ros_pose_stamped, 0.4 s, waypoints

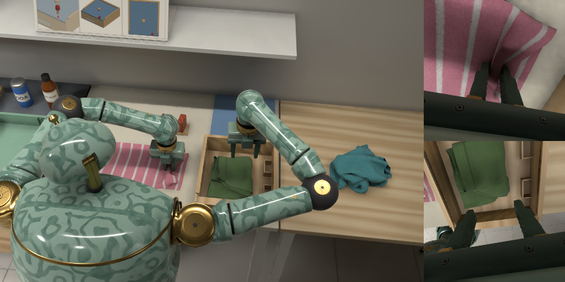R 419 -347 192, 0 0 -100, 9 -100 0, 59. L 469 -95 14, 1 -1 -100, 0 -100 1, 18. Base. Camera -398 -320 1213, 64 6 -77, 11 -99 2
right_pose: {position: {x: 0.4188, y: -0.3473, z: 0.1923}, orientation: {x: -0.999, y: -0.045, z: -0.002, w: 0.001}}
right_gripper: {position: 0.0589}
left_pose: {position: {x: 0.4686, y: -0.0950, z: 0.0137}, orientation: {x: 1.000, y: 0.000, z: 0.003, w: 0.007}}
left_gripper: {position: 0.0183}
base: {forward: 0.0000, left: 0.0000, turn_left: 0.000}

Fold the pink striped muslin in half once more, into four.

right_pose: {position: {x: 0.4189, y: -0.3474, z: 0.1922}, orientation: {x: -0.999, y: -0.047, z: -0.002, w: 0.001}}
left_pose: {position: {x: 0.4691, y: -0.0946, z: 0.0103}, orientation: {x: 1.000, y: 0.000, z: 0.002, w: 0.008}}
left_gripper: {position: 0.0261}
base: {forward: 0.0004, left: -0.0008, turn_left: 0.001}
